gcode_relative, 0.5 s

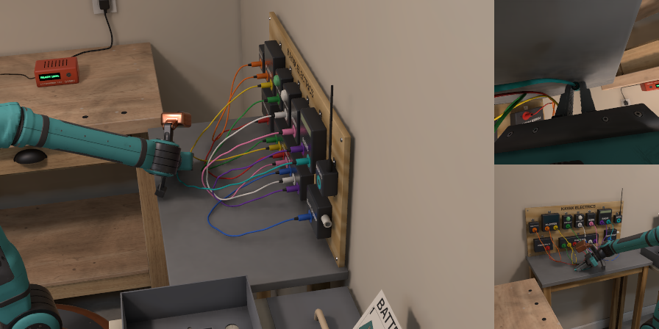R 417 367 15, 4 82 -57, -100 5 0, 14. Camera 698 -1391 1088, -4 85 -52, 100 3 -3

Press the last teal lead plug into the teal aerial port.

G91 G1 X3.2 Y-7.3 Z44.7 A0.0 B0.1 C-1.0 S0.0
